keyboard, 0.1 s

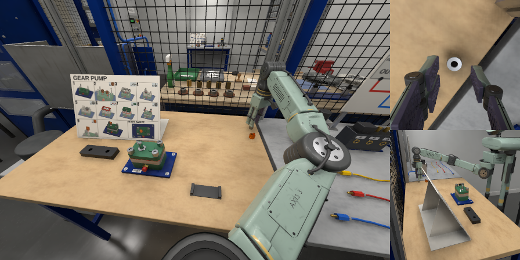R 307 391 554, 0 100 1, 91 0 42, 40. Base. Camera 1295, 0 63 78, 100 0 0

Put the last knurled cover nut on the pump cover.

> w1
